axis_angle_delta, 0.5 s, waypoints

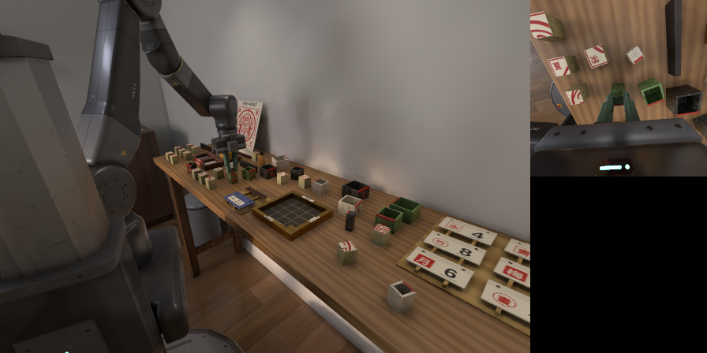R 357 -350 57, 0 0 -100, 15 -99 0, 17. Base. Camera -484 -179 396, 86 -31 -41, -36 -93 -6

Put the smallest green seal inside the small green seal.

position: 0.0 0.0 0.1; rotation: 0.50 0.85 0.19 0.1; gripper: 4.0
base: 0.0 0.0 0.0
